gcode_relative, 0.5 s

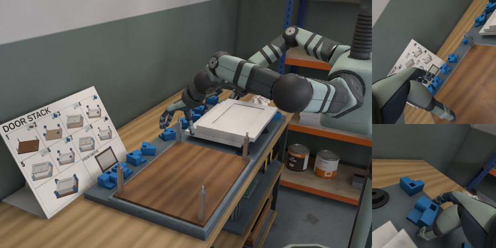R 605 -339 45, 40 11 -91, 25 -97 0, 65, tips 12 0 105, 20 78 105, 5 78 105, -8 34 56. L 512 380 218, 0 0 -100, -99 12 0, 81, tips 13 10 103, 18 -89 104, 3 -89 105, -11 -90 102. Base. Camera 14 1345 716, 40 -82 -41, -89 -45 3

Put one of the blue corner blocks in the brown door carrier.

T1 G91 G1 X0.0 Y0.0 Z0.0 A0.0 B0.0 C0.0 S54.3
T1 M100 (thumb) 0.0 4.4 0.0
T1 M100 (index) 0.0 -8.2 0.0
T1 M100 (middle) 0.0 -8.7 -0.2
